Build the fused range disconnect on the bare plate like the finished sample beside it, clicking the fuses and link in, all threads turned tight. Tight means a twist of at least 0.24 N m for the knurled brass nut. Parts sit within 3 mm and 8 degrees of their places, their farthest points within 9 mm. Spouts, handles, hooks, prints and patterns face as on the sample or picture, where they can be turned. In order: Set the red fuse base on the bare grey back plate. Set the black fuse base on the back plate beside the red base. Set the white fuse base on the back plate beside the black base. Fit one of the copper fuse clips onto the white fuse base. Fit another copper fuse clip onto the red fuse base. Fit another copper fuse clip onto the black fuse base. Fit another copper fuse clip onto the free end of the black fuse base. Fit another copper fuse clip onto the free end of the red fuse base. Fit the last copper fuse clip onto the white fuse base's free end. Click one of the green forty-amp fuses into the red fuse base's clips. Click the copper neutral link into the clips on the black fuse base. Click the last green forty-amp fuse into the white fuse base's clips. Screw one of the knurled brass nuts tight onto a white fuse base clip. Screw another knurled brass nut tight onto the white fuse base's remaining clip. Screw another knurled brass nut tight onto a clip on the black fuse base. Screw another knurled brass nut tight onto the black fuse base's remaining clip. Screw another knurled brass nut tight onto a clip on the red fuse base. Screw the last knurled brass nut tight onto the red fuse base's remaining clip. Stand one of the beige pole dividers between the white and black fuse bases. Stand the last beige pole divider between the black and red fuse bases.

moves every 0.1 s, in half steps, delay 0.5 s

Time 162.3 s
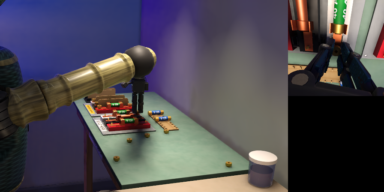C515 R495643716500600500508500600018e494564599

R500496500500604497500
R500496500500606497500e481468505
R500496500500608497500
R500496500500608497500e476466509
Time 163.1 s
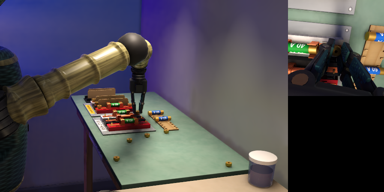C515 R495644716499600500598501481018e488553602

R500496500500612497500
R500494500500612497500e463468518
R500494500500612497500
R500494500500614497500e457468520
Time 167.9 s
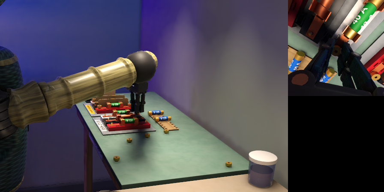C515 R495643716499600500466500594019e496567598

R500496500502604499500e488474505
R500496500500604497500
R500496500500604497500e485472504
R500496500500604497500
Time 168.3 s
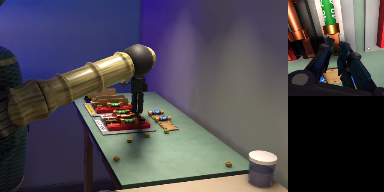C515 R495644716500600500533500594019e494563599

R500496500500606497500e481468508
R500496500500610497500
R500496500500610497500e476466509
R500500500500482500500
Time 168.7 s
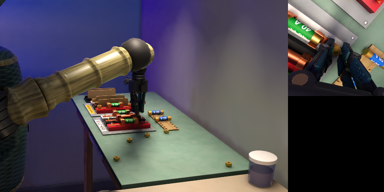C515 R495644716499600500594501534019e491557600

hold
hold
hold
hold
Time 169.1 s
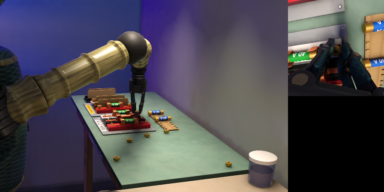C515 R495644716499600500591501458019e487551602

R500500500499496498510
R500496500500496497508
R500480500
R502462493500496500510
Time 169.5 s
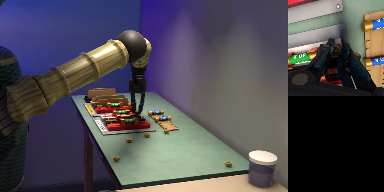C515 R495644716499600500598501482018e488553601

R521450466500490500500e518474462
R544452437500482500500e536472434
R562470412500476500500e548478413
R570490400498472501500e553488404
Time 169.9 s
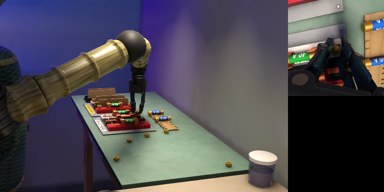C515 R495643716500600500599500484025e488552601

R572498396498470501500e553496401
R572500396498466501500e547498401
R571500394498464501500e542500400
R572498396497464500500e537504401
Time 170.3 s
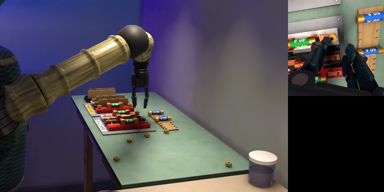C515 R501633707500600500600500493038e494546588

R570500397497462500500e534510401
R570500397498460501500e530512402
R570500397498460501500e526514403
R572500396500458500500e521514404
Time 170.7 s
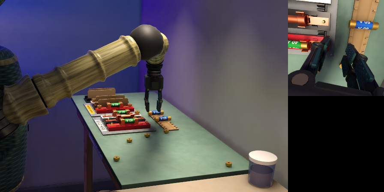C515 R519633681500600500598500521038e505545566

R570500397500458500500e517514408
R570498397497458500500e514518410
R570500397497460500500e511520413
R570502397500460500500e506518417
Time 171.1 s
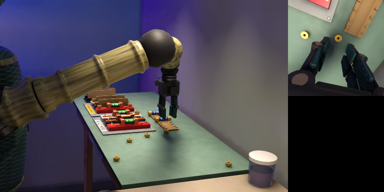C515 R534633658500600500587500549038e512548544

R570500397498462501500e503520419
R569498398497462500500e500522422
R570502400499464498500e498522426
R569506398500466500500e496522430
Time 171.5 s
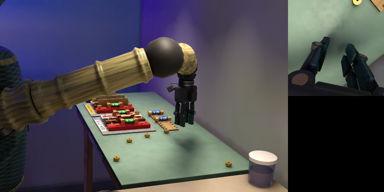C515 R550633636500600500567500574038e515551524

R567516400500470500500e497526437
R564530408499474498500e498528447
R550544429497478500500e500532463
R533552452498484501500
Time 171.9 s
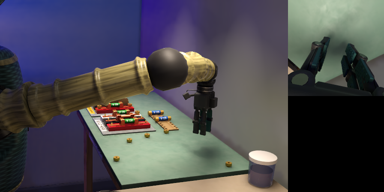C515 R564633616500600500547500589038e515556506

R516546476500490500500
R505532491499494498500
R499514498
hold
